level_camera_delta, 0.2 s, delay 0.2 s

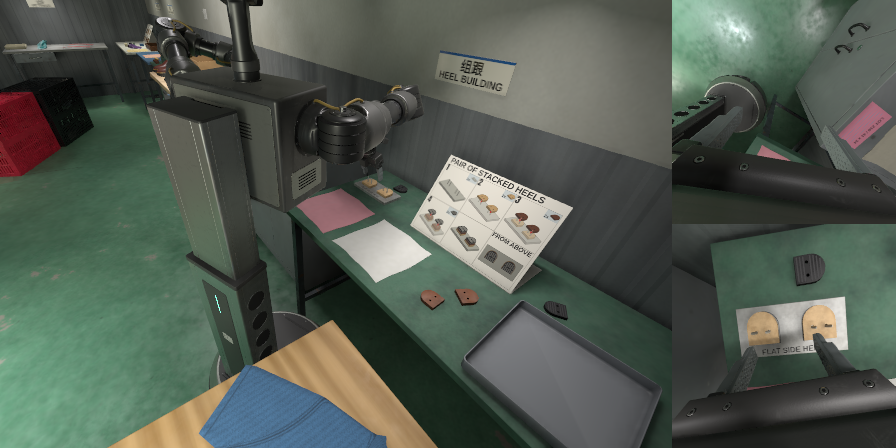R 179 629 1243, 26 94 22, 67 -1 -75, 78. L -351 484 1304, 0 100 0, 57 0 82, 110. Base. Camera 723, 2 59 81, 100 -3 0

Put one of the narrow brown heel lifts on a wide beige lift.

R526502383496469503500 L501499500500500500500 B500500500
